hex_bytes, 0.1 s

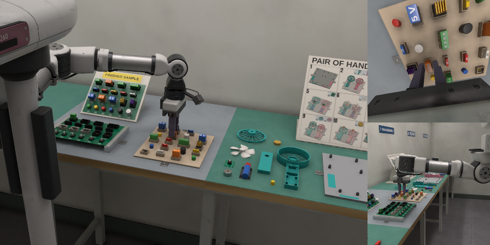R -7 593 1230, -1 100 0, -28 0 -96, 22. Camera 1427, 2 41 91, 100 -5 0

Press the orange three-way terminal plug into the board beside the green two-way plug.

800800800800800800FFF
